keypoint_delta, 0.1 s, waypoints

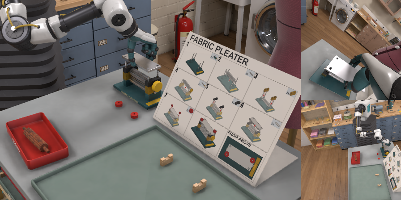R -33 654 1326, 0 100 0, 78 0 62, 50, tips 15 14 124, 23 79 125, 6 79 125, -10 43 56, -22 42 51. Base. Camera 786, 0 52 85, 100 0 0

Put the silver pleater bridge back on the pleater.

R500505500511500510488499493t503537489i498480496m500480494r500500500l501499501 B500500500
